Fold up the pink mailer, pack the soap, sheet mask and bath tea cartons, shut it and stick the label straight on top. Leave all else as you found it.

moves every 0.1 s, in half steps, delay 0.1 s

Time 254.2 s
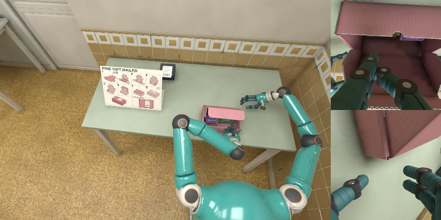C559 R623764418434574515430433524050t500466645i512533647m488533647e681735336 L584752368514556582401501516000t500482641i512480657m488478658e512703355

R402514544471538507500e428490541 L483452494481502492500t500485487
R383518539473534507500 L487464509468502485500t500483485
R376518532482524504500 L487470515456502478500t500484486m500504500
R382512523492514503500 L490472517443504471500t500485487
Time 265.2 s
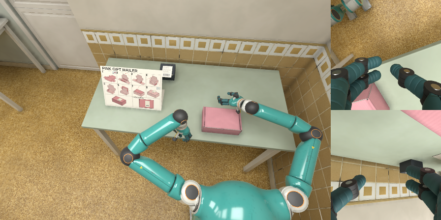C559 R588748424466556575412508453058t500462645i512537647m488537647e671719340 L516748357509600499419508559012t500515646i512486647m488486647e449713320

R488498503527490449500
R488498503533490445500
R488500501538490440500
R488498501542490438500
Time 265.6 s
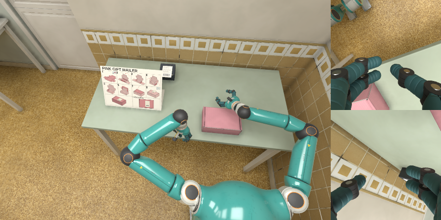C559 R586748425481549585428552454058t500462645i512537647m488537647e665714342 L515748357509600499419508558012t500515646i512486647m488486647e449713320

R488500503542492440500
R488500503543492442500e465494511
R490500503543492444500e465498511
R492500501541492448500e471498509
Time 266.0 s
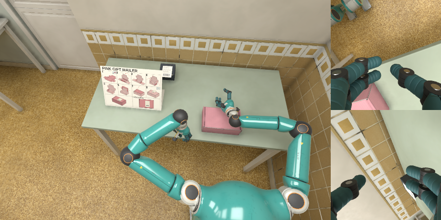C559 R583747426492524597465590474058t500462645i512537647m488537647e657713344 L515748357509600499419508558012t500515646i512486647m488486647e449713320

R494502501536494454500e475504508
R494500503527496463500
R496502502520496474500
R500500500511498487500
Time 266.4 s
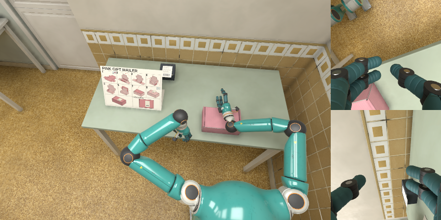C559 R582746426492502600497600497058t500462645i512537647m488537647e651713346 L515748357509600499419508558012t500515646i512486647m488486647e449713320

R500502500
hold
hold
B500501500
B502504501
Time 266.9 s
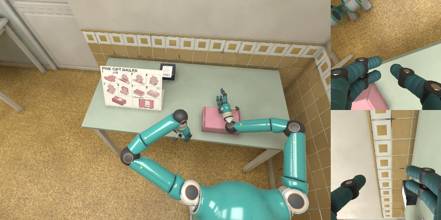C559 R582746427491500600500600500058t500462645i512537647m488537647e650714346 L515748357509600499419508558012t500515646i512486647m488486647e449713320

B506508503
B509513505
B512518507
B515523508
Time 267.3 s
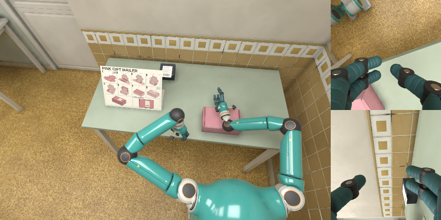C559 R576747430490500600500600500058t500462645i512537647m488537647e646714350 L510748359509600499419508558012t500515646i512486647m488486647e446713322

B517527509
B519530510
B521532511
B522534512
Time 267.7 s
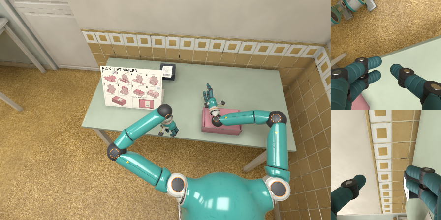C559 R559746439487500599500600500058t500462645i512537647m488537647e633714360 L495748366509600499417508555012t500515646i512486647m488486647e433713327

B523536513
B524536513
B523536513
B522535512
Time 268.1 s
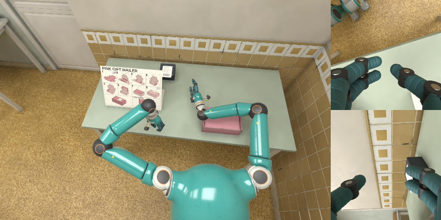C559 R536747450483500599500600500058t500462645i512537647m488537647e614714374 L476748375509600500415508552012t500515646i512486647m488486647e415713333

B522534512
B521532511
B519529510
B516526509
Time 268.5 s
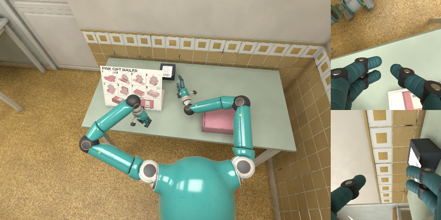C559 R517747458480500598500600500058t500462645i512537647m488537647e595714386 L459748381509600500413508549012t500515646i512486647m488486647e398713338

B514522508
B511517507
B509512505
B506508503
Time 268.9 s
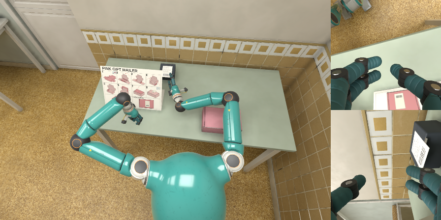C559 R502747464478500597500600500058t500462645i512537647m488537647e582714394 L446748386509600500412508547012t500515646i512486647m488486647e386713340

hold
hold
hold
hold
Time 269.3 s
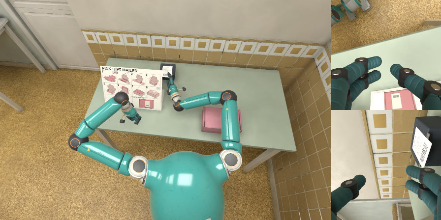C559 R500746465477500597500600500058t500462645i512537647m488537647e579714395 L444748386509600500412508546012t500515646i512486647m488486647e384713341

hold
R499530518
R500558536
R500570542
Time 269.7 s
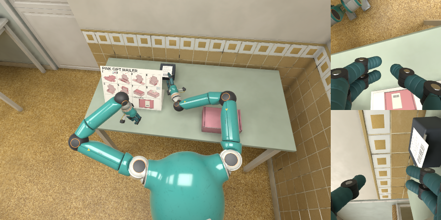C559 R500751468477500597500600500058t500462645i512537647m488537647e579716396 L444748386509600500412508546012t500515646i512486647m488486647e384713341

R498564540
R499538524
R500512506
hold
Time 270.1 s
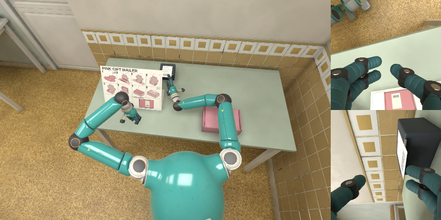C559 R500762475477500597500600500058t500462645i512537647m488537647e576725398 L444748387509600500412508546012t500515646i512486647m488486647e384713341

hold
R500512510t500504500i500496500m500496500
R495526518t500512500i500488500m500488500
R493534524t500512500i500488500m500488500e478520503
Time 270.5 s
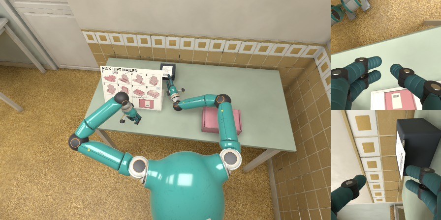C559 R500763475477500597500600500057t500463645i512536647m488536647e575726398 L444748386509600500412508546012t500515646i512486647m488486647e384713341

R493532526t500512500i500488500m500488500e478522503
R495524528t500502500i500498500m500498500
R493514526498498500500t500506499i500496499m500496499
R493506528t500502500i500498500m500498500
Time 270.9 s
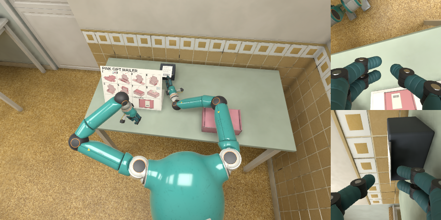C559 R498770482477500597500600500032t500475646i512524647m488524647e571732399 L444748386509600500412508546012t500515646i512486647m488486647e384713341

R493506528500500500500t500505499i500496499m500496499
R495504524t500502500i500498500m500498500
R497502518t500502500m500498500
R498500508t500506498i500496499m500496499
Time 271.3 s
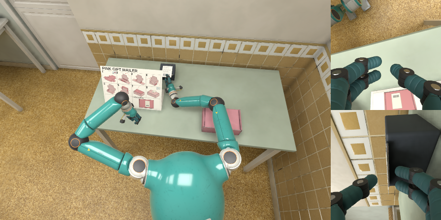C559 R497771487477500597500600500025t500479645i512521646m488521646e568734399 L444748386509600500412508546012t500515646i512486647m488486647e384713341

Rt500501500i500500501m500499500
R500500500t500504499i500497499m500497499
Rt500499501i500501501m500500501
Rt500503500i500497500m500497500
Rt500502501i500497501m500497501
Rt500503501i500496500m500496500
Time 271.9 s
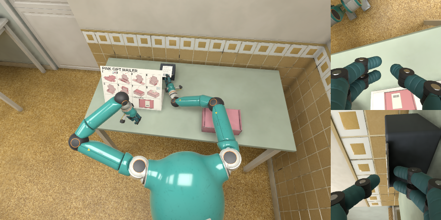C559 R497771488477500597500600500018t500484645i512519646m488518646e567735399 L444748386509600500412508546012t500515646i512486647m488486647e384713341

Rt500503501i500495500m500496500
Rt500504500i500495500m500495500
Rt500505500i500495500m500496500
Rt500505500i500495500m500496500
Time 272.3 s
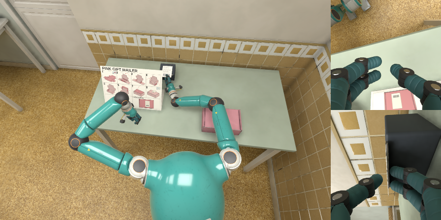C559 R497771488477500597500600500008t500488645i512513647m488513646e567735399 L444748386509600500412508546012t500515646i512486647m488486647e384713341

Rt500505500i500495500m500495500
Rt500505500i500495500
Ri500495500m500495500
Rt500501500i500499500m500499500
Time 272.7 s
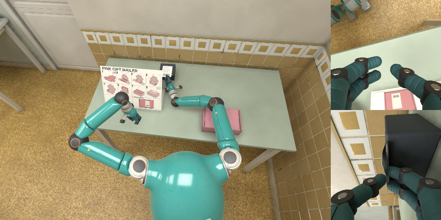C559 R497771488477500597500600500000t500493646i512509647m488509647e567735399 L444748386509600500412508546012t500515646i512486647m488486647e384713341

Rt500505497i500497498m500497498
R500500502t500509495i500494497m500495497
Rt500511495i500492496m500493497
Rt500509495m500493497
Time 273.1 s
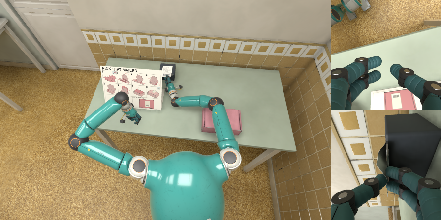C559 R497771488477500597500600500000t500494645i512507646m488508646e567735399 L444748386509600500412508546012t500515646i512486647m488486647e384713341

Rm500492497
hold
Rt500509496
Rm500493497
hold
R500498498
R498496492
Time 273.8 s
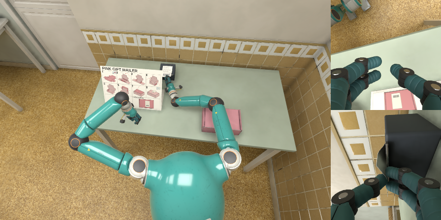C559 R497771488477500597500600500000t500494645i512507646m488507646e567735399 L444748386509600500412508546012t500515646i512486647m488486647e384713341

R499492486
R497486478
R497482478
R495478476
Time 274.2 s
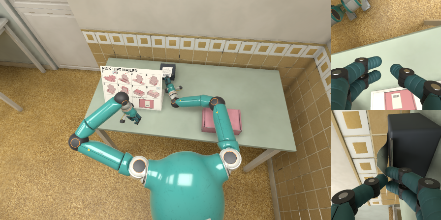C559 R496768485477500597500600500000t500494645i512507646m488507646e569733399 L444748386509600500412508546012t500515646i512486647m488486647e384713341

R497474474
R497472476e504474498
R495476480e502472496
R497486488e500484498
